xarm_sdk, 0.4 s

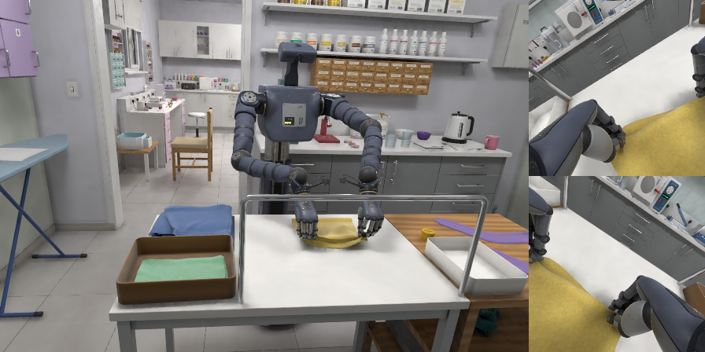R 686 -127 42, 1 14 -99, 99 -15 -1, 0, tips 16 35 124, 22 50 126, 2 48 125, -13 47 122, -28 49 109. L 726 51 52, -3 -14 -99, -98 17 0, 0, tips 16 -39 122, 20 -46 124, 4 -48 126, -13 -47 121, -28 -49 109. Base. Camera 1665 -623 614, -91 28 -31, 28 96 4
right.set_servo_cartesian([685.6, -126.6, 41.9, -179.2, -8.2, 81.0])
right.set_gripper_position(0)
right.move_thumb(16.4, 35.3, 124.3)
right.move_index(21.7, 50.4, 125.7)
right.move_middle(2.1, 47.7, 125.3)
right.move_ring(-12.8, 47.2, 121.9)
right.move_little(-28.0, 48.7, 109.4)
left.set_servo_cartesian([725.8, 51.3, 51.9, 179.9, -8.4, -100.0])
left.set_gripper_position(0)
left.move_thumb(16.4, -38.6, 122.3)
left.move_index(20.4, -46.5, 124.3)
left.move_middle(3.6, -47.8, 125.9)
left.move_ring(-12.7, -46.9, 121.5)
left.move_little(-27.8, -48.9, 109.4)
base.move(0.0, 0.0, 0.0)

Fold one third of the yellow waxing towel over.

right.set_servo_cartesian([692.5, -127.8, 27.7, -179.4, -8.1, 81.0])
right.move_thumb(18.5, 66.8, 110.1)
right.move_index(18.6, 30.4, 116.3)
right.move_middle(5.2, 38.9, 120.4)
right.move_ring(-12.8, 47.7, 121.8)
left.set_servo_cartesian([734.5, 50.2, 40.3, 180.1, -8.3, -99.9])
left.move_thumb(18.9, -62.0, 111.2)
left.move_index(18.8, -30.6, 116.2)
left.move_middle(5.0, -38.3, 120.5)
left.move_ring(-12.7, -46.8, 121.5)
base.move(-0.1, 0.0, 0.0)
